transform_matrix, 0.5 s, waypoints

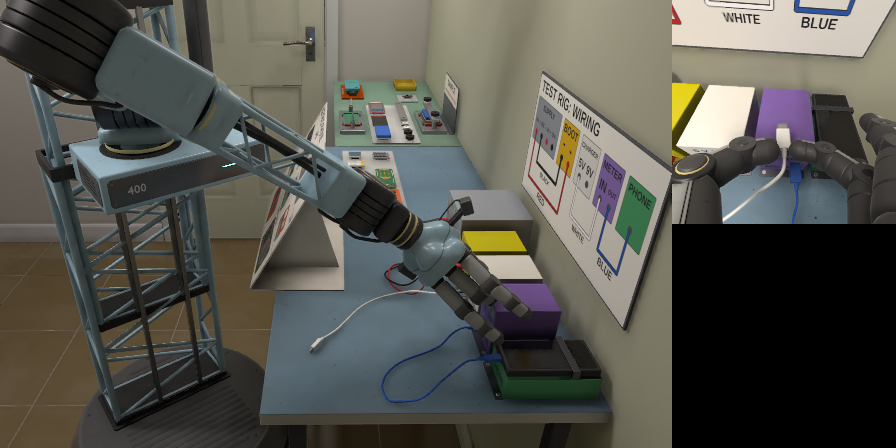R 700 349 120, 48 65 -59, 81 -59 1, 9, tips 0 -17 157, 30 94 176, 0 15 162, -30 94 176. Base. Camera 1170 -339 683, -70 53 -49, 60 80 1
matrix: 0.341 0.808 0.480 0.700 0.478 -0.589 0.652 0.349 0.810 0.007 -0.587 0.120; gripper: 0.009; thumb: 0.000 -0.017 0.157; index: 0.030 0.094 0.176; middle: 0.000 0.015 0.162; ring: -0.030 0.094 0.176
base: 0.000 0.000 0.000

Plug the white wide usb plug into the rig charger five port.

matrix: 0.336 0.808 0.484 0.702 0.468 -0.589 0.658 0.351 0.817 0.006 -0.576 0.112; gripper: 0.000; thumb: 0.000 -0.010 0.154; middle: 0.000 0.003 0.155; ring: -0.030 0.095 0.176
